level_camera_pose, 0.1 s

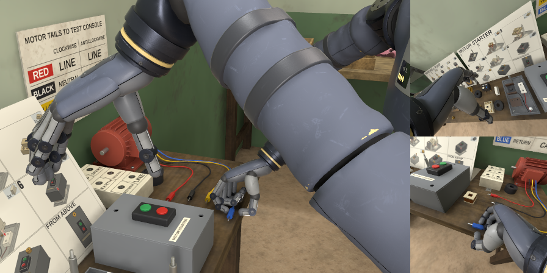R 63 496 726, -15 87 -48, -95 0 30, 10, tips 17 29 106, 18 64 108, 6 44 74, -10 40 66, -22 39 59. L -114 208 401, 0 100 0, 100 0 -3, 96, tips 15 12 123, 21 -106 124, 4 -106 125, -13 -107 122, -28 -104 102. Base. Camera 1275, 0 39 92, 100 -1 0
R516624432485587452405500530010t500500500i500500500m500500500r500500500l500500500 L471552350500600500600500497096t500500500i500500500m500500500r500500500l500500500 B500500500

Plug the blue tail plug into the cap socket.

R516624432485587452405500530009t500499500i500499499r501500500l500501500
